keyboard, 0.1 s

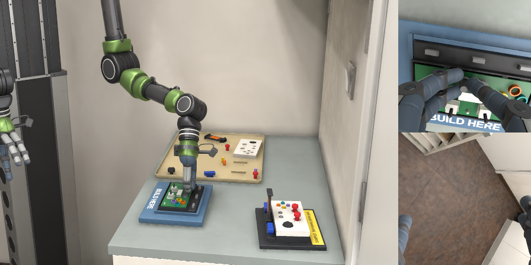R -492 531 1268, 37 82 -45, 52 -58 -63, 126, tips 0 -75 146, 12 74 147, -12 74 147. L -31 645 1399, -1 100 5, -9 5 -99, 3, tips 0 10 146, 12 -10 146, -12 -10 147. Base. Camera 1534, 0 32 95, 100 0 0

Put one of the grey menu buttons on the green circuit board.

L> x3
